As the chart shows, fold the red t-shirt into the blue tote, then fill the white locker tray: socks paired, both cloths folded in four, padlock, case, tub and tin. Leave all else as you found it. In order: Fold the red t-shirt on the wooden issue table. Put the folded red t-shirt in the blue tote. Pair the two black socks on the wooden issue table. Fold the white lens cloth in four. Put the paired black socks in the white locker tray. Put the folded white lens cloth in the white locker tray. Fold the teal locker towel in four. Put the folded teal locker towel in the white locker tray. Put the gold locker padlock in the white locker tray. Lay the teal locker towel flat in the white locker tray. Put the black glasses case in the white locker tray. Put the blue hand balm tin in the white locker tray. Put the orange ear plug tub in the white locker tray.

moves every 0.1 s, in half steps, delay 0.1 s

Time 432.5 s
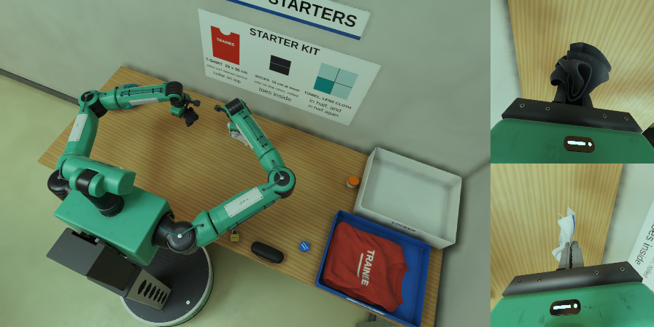C561 R505808464511597523522475594003e542760369 L437816489507598516461518410019e341775471

B500492500
B500491500
B500490500
B500490500
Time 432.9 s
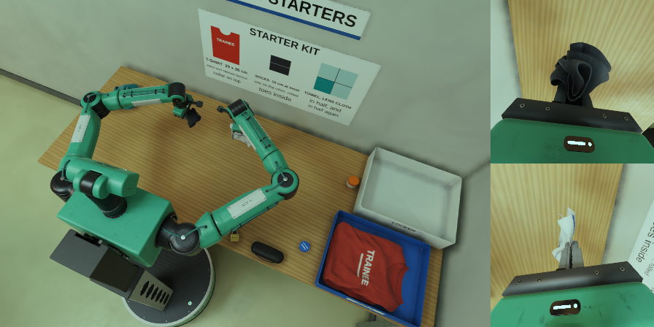C561 R508808463511597524522475594003e545760368 L440816487507598516461518410019e344775469

B501489500
B501489500
B500489500
B499490501
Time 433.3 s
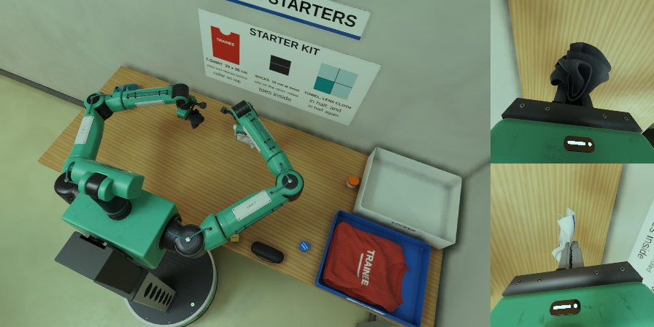C561 R513808461511597524522475594003e549760366 L444816486507598516461518410019e348775468

B500490501
B500491500
B500491500
B500493500
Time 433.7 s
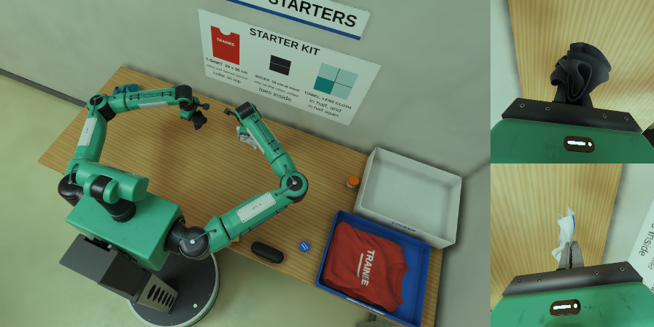C561 R516808459511597524522475594003e553760365 L447815484507598516461518410019e352775466

B500494500
B500495500
hold
B500498500
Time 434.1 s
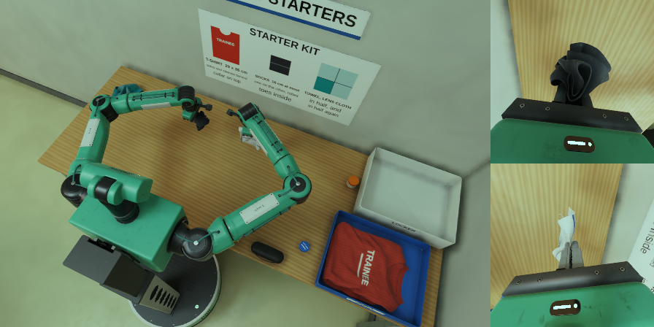C561 R519808458511597524522475594003e555760363 L450816483507598516461518410019e354775465

hold
B500499500
B500498500
B500496500
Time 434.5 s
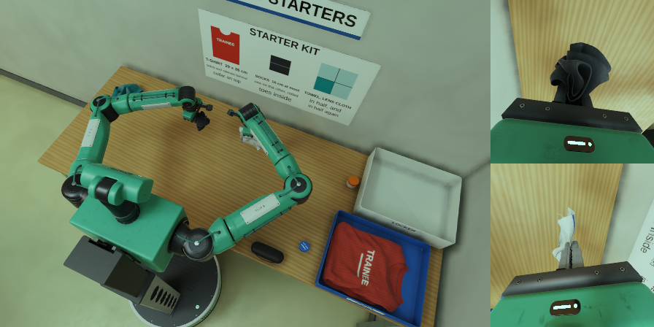C561 R519808458511597524522475594003e556760363 L451816483507598516461518410019e354775465

B500494500
B500493500
B500492500
B500491500
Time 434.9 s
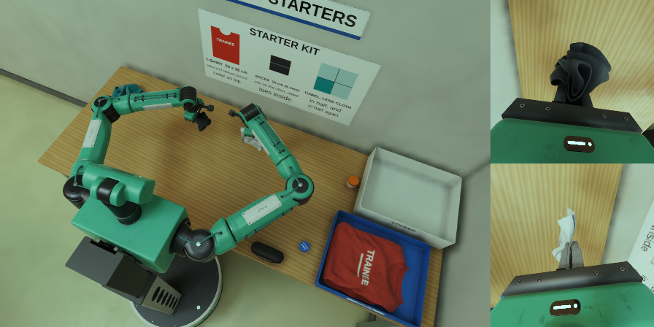C561 R521808457511597524522475594003e558760362 L452816482507598516461518410019e356775464

B500490500
B500490500
B500490500
B500489500
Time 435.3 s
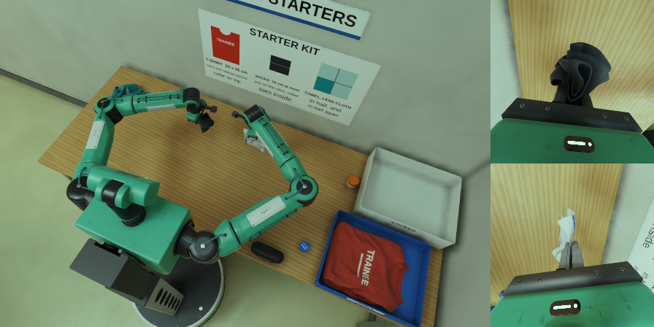C561 R525808456511597524522475594003e562760361 L456816480507598516461518410019e360775462

B500489500
B501489500
B501490500
B500491501
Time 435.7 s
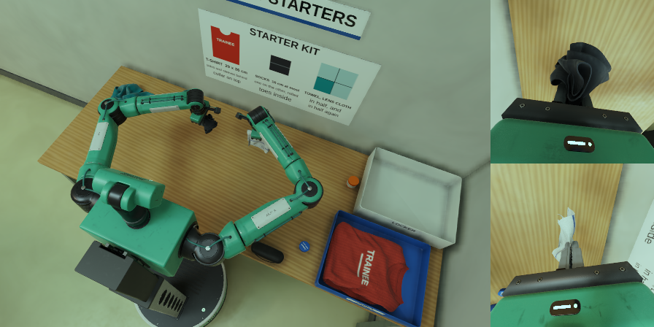C561 R529808454511597524522475594003e566760359 L460816478507598516461518410019e364775461

B499492501
B500492500
B500493500
B500494500
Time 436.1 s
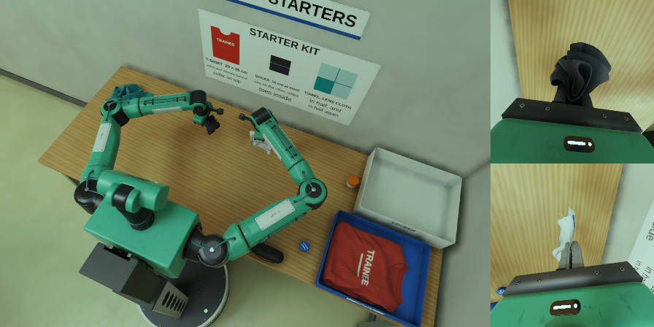C561 R532808453511597524522475594003e569760358 L463816477507598516461518410019e367775459

B500496500
B500497500
hold
hold
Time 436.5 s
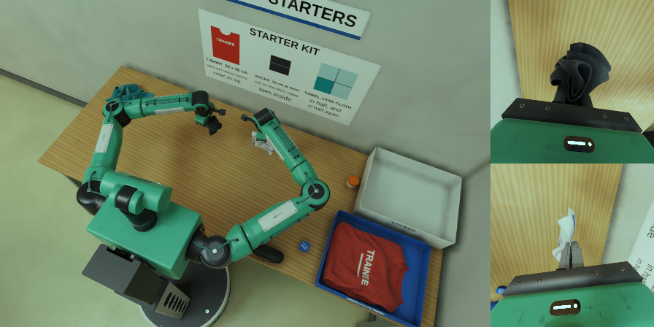C561 R534808452511597524522475594003e571760357 L465816476507598516461518410019e369775458

B500499500
B500497500
B500495500
B500494500
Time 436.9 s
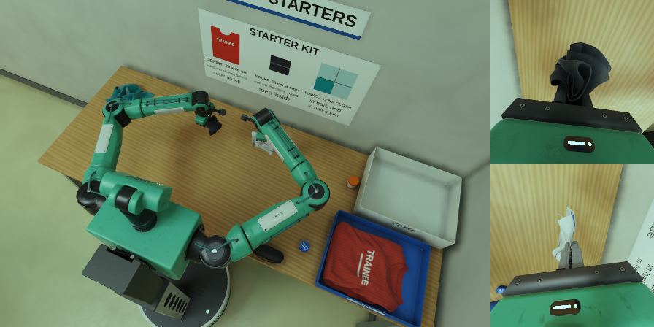C561 R534808452511597524522475594003e571760357 L465816476507598516461518410019e370775458

B500493500
B500491500
B500490500
B500490500
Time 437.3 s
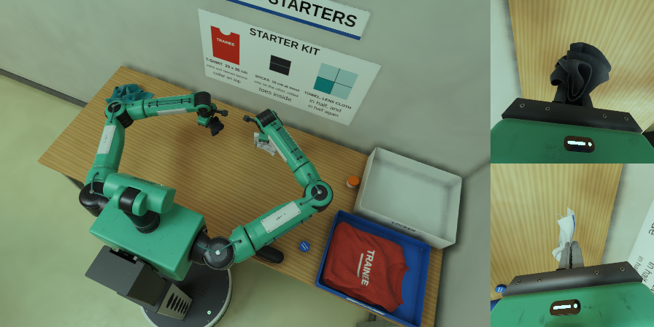C561 R537808451511597524522475594003e574760356 L468816475507598516461518410019e372775457

B500490500
B500489500
B500489500
B501489500
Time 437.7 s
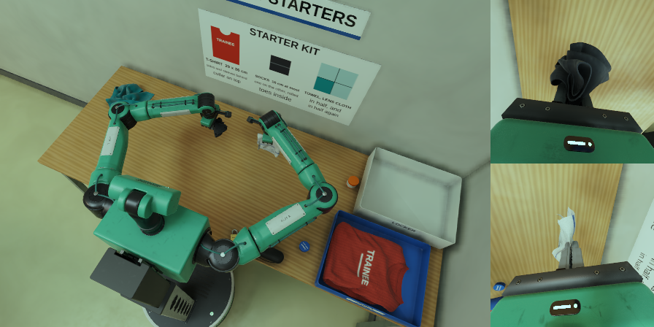C561 R541808449511597524522475594003e578760354 L472816473507598516461518410019e376775455

B501490500
B500490500
B499491500
B500492500
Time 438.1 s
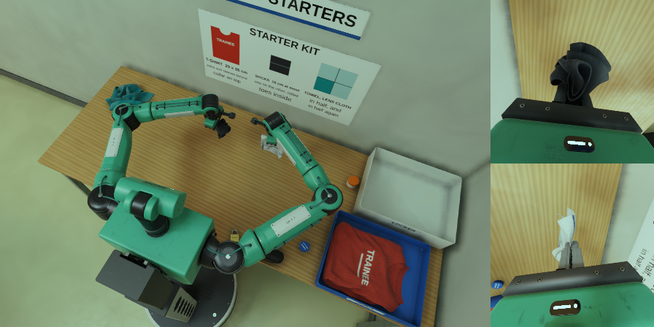C561 R545808448511597524522475594003e582760352 L477816472507598516461518410019e381775454

B500493500
B500493500
B500495501
B500496500
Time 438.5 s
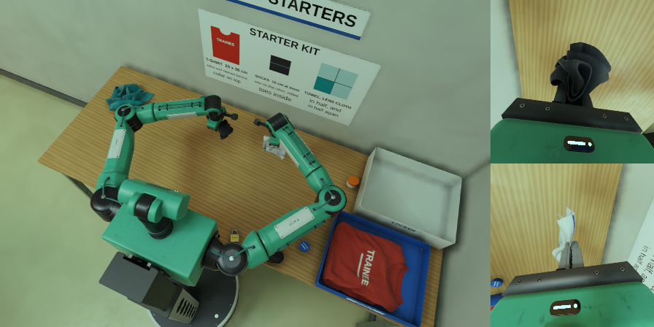C561 R548808446511597524522475594003e585760351 L479816470507598516461518410019e383775452

hold
hold
B500499501
B500498500
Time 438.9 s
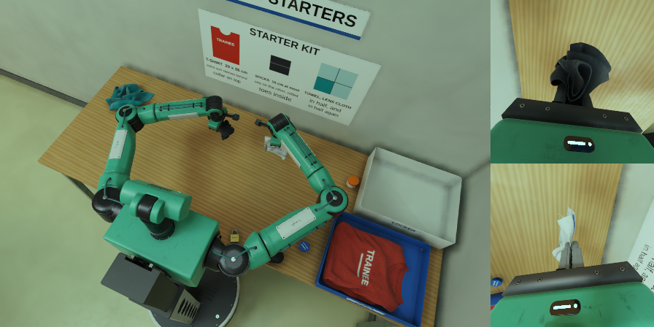C561 R549808445511597524522475594003e586760351 L480816470507598516461518410019e384775452

B500496500
B500495500
B500493501
B500493500
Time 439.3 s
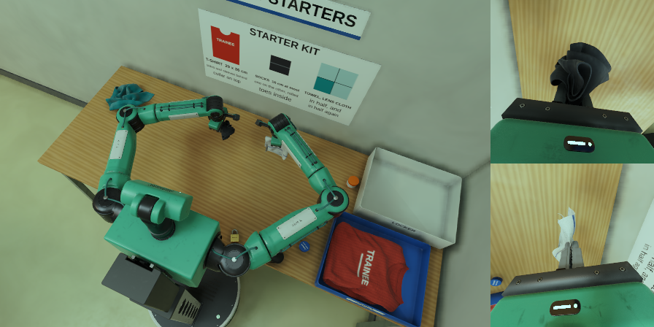C561 R550808445511597524522475594003e587760350 L481816469507598516461518410019e385775451

B500492500
B500491500
B500489500
B500489500
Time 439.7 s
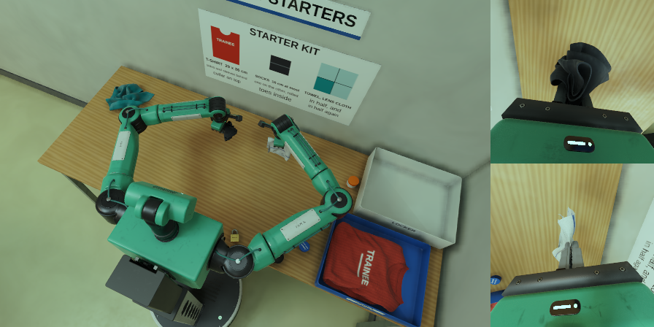C561 R553808444511597524522475594003e590760349 L484816468507598516461518410019e388775450

B501489500
B501489500
B500489500
B499490500
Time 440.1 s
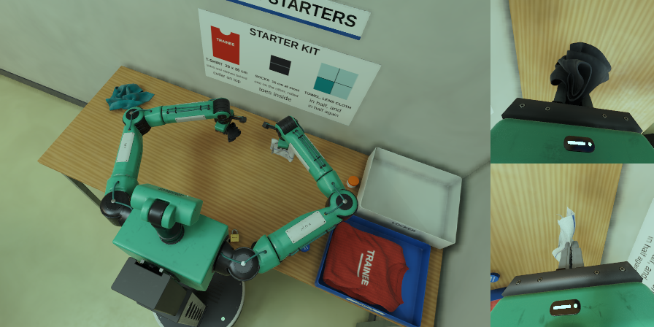C561 R558808442511597524522475594003e595760347 L489816466507598516461518410019e393775448

B500491500
B500491500
B500491500
B500492500
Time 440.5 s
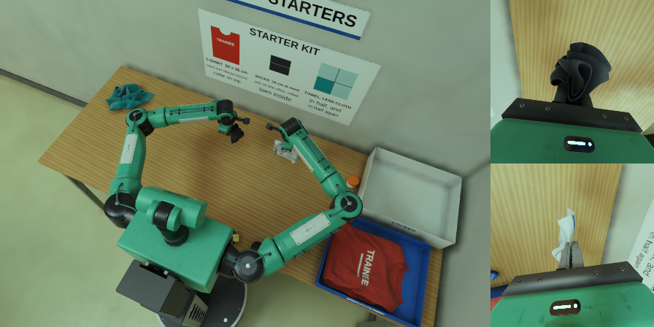C561 R561808440511597524522475594003e598760346 L492815464507598516461518410019e397775447

B500494500
B500496500
B500497500
hold
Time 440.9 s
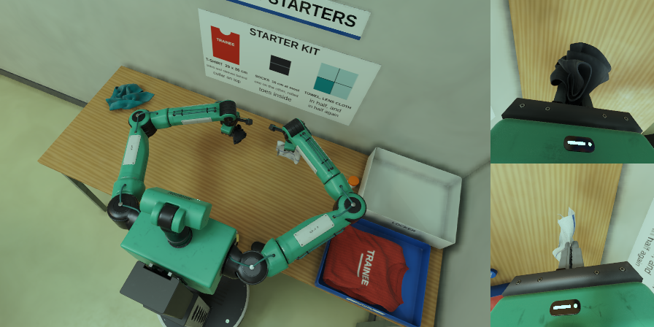C561 R564808439510597524522475594003e601760345 L495816463507598516461518410019e399775445

hold
B500499500
B500497500
B500495501
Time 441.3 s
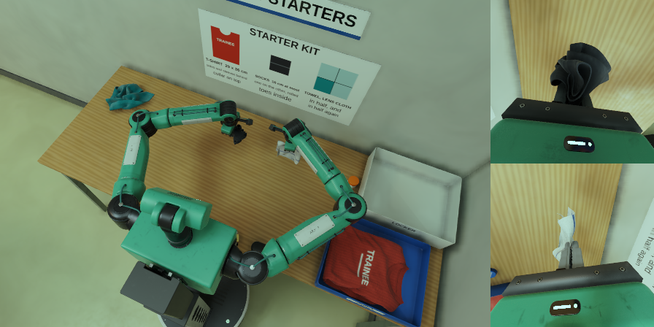C561 R564808439511597524522475594003e601760344 L495816463507598516461518410019e399775445

B500494501
B500494500
B500493500
B500491500
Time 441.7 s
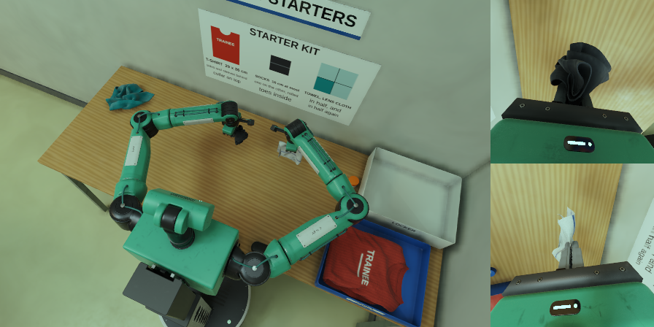C561 R566808439511597524521475594003e603760344 L497816463507598516461518410019e401775444

B500490500
B500490500
B500490500
B500489500
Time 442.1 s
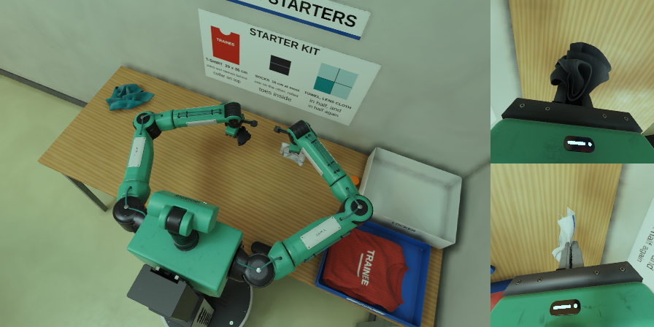C561 R570808437511597524521475594003e607760342 L501816461507598516461518410019e405775443

B500489500
B500489500
B500490500
B500490500
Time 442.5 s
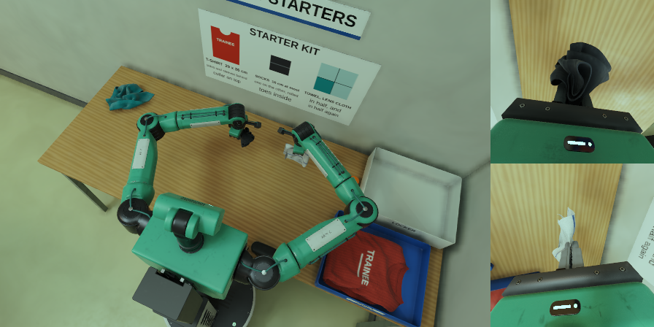C561 R574808435511597524521475594003e611760340 L505816459507598516461518410019e409775441

B500491500
B500492500
B500493500
B500494500
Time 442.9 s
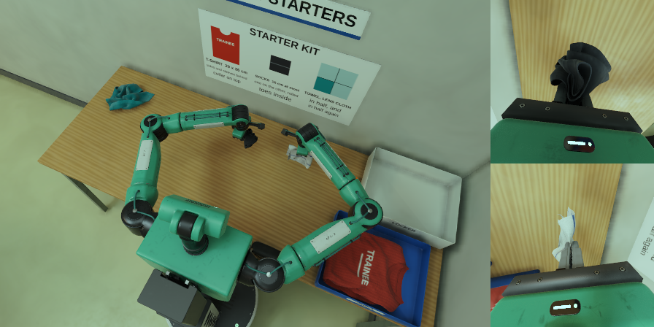C561 R577808434511597524521475594003e614760339 L509816458507598516461518410019e412775439

B500496500
B500497500
hold
B501497500
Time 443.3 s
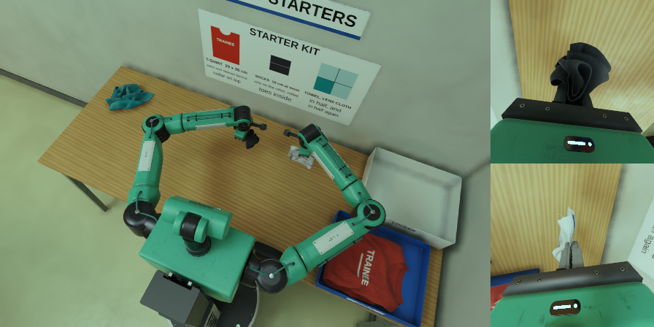C561 R579808433511597524521475594003e616760338 L510816457507598516461518410019e414775439

B501494500
B500492501
hold
B500498499
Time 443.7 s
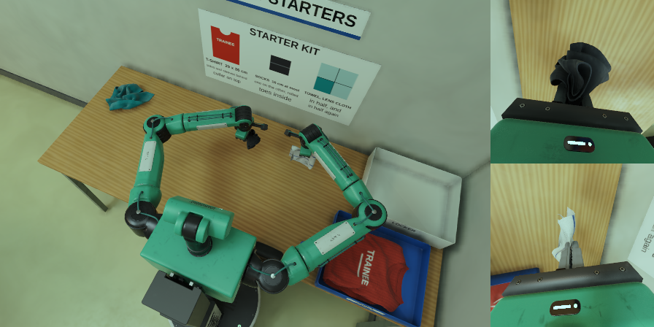C561 R581808433511597524521475594003e618760338 L512816457507598516461518409019e416775438

B501498497
B502496497
B502494497
B503493495
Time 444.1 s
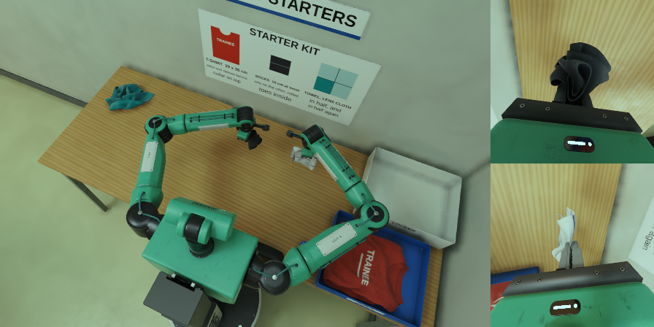C561 R582808432511597524522475594003e620760337 L514816456507598516461518410019e418775438

B503492494
B503491494
B503491494
B504490493
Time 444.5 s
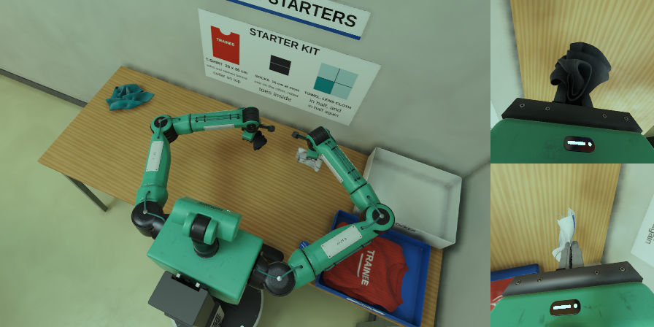C561 R588808430511597523523475594003e624760334 L520816455507598516460518410019e424775439

B504490493
B504490493
B504491493
B503491493
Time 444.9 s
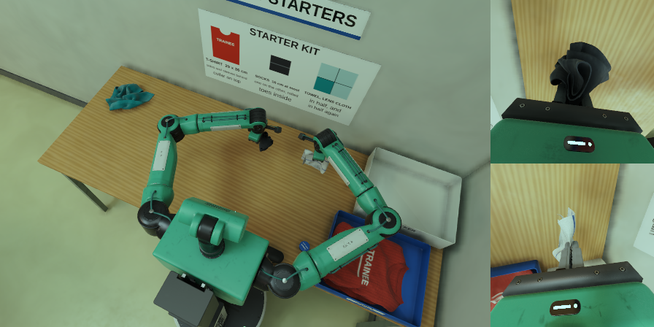C561 R595808427511597523525475593003e629760331 L528816454507598516458518411019e431775439

B503492494
B503493495
B502494496
B501495497
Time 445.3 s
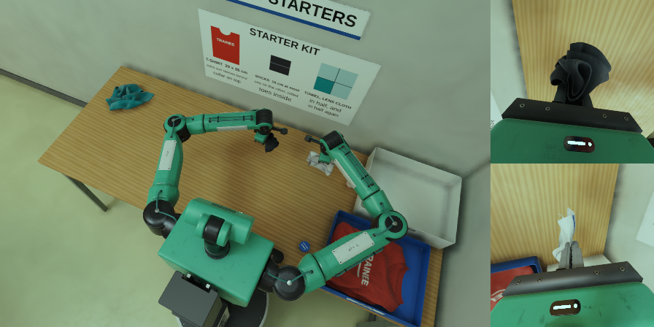C561 R601808425512597523527475593003e633760328 L534816452508598516456518412019e437775440

hold
hold
B501499499
B501498499
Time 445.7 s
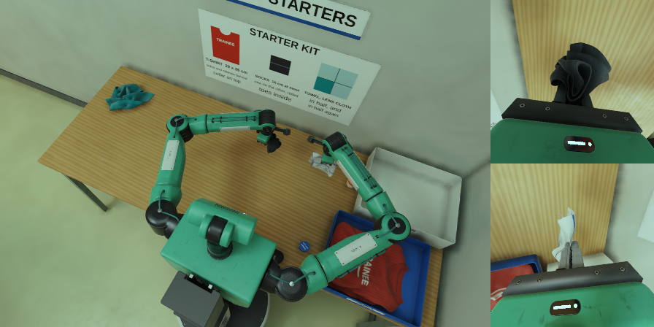C561 R603808424512597523527475593003e634760327 L536816452508598516456518412019e439775440

B501497498
B502495497
B503494495
B503493495
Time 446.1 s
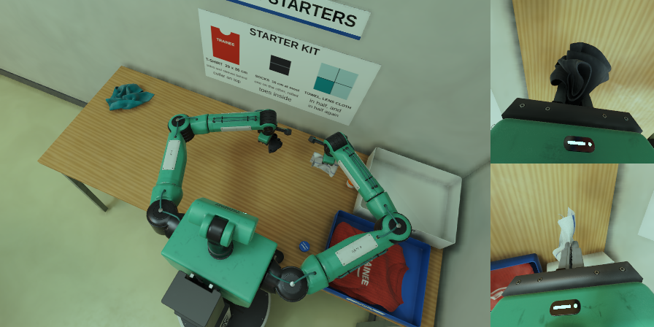C561 R605808423512597523528475593003e636760326 L538816452508598516455518412019e441775440

B503492494
B503491494
B503490493
B504490493
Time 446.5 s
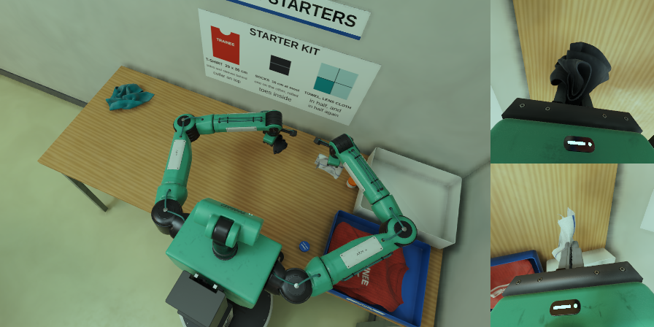C561 R611808421513597523529475592003e640760323 L544816450508598516454518413019e447775440

B504490493
B504490493
B503490493
B504491494
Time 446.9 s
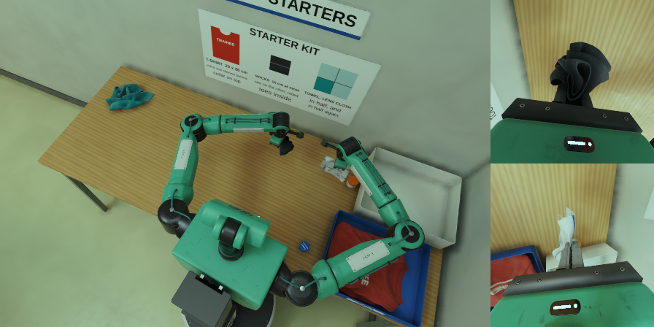C561 R618808417513597522531475592003e645760319 L552816449508598515452518414019e455775440

B503492494
B503493495
B502494496
B502495497
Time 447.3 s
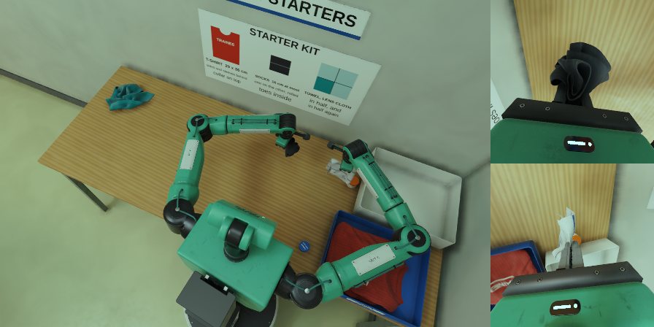C561 R624808415513597522533475591003e649760316 L559816447508598515451518415019e461775440

B501496497
hold
B501499499
B501499499
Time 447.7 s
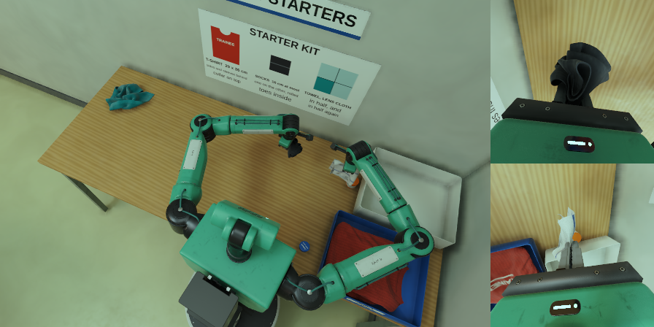C561 R627808413513597522534475591003e651760314 L561816446509598515450518415019e464775440

B501497498
B501496497
L499498497 B502495497
B503494496
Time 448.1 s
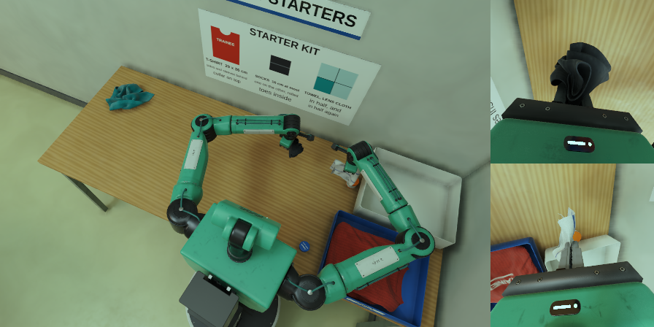C561 R628808413514597522534475591003e652760313 L563816446509598515450518415019e466775440

B503492495
B503491494
B503490493
B504490493
